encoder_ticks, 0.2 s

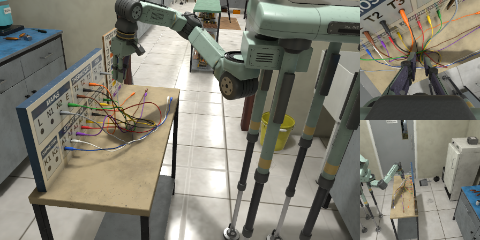R joints 55 112 -66 110 108 -102 87, 669 28 1021, 19 -7 -98, -43 -90 -2, 18. Torso joints 596. Base. Camera 364 1019 1410, 6 -87 -49, -99 -10 4
2676,3321,1301,3301,3278,891,3033,18,596,0,0,2048

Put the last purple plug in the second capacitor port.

2758,3312,1303,3295,3277,873,3056,18,596,0,0,2048
